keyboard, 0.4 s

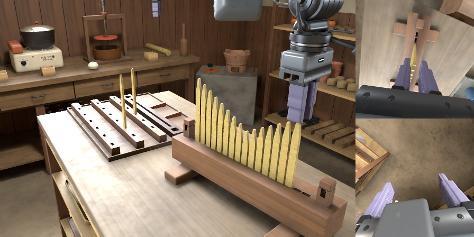R -117 183 1936, 0 100 0, 9 0 100, 94. L 232 242 594, 0 100 -1, -76 0 -65, 20. Base. Camera 1376, 0 39 92, 100 1 0

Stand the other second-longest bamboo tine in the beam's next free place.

L> a34 r25 w47 e1
